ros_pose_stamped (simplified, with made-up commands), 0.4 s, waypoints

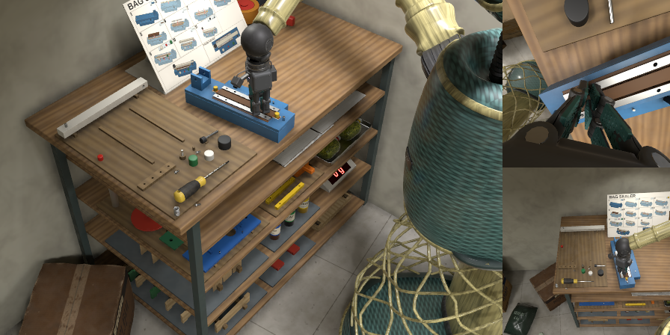R 552 -333 82, -5 -1 -100, 28 -96 0, 7. Base. Camera 601 1130 1276, -1 -71 -70, -100 1 0
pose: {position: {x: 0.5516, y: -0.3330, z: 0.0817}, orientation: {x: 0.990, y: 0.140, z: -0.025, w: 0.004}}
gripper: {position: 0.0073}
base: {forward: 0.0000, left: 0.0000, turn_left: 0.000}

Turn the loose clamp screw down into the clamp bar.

pose: {position: {x: 0.5516, y: -0.3310, z: 0.0817}, orientation: {x: 0.998, y: 0.060, z: -0.025, w: 0.001}}
gripper: {position: 0.0005}
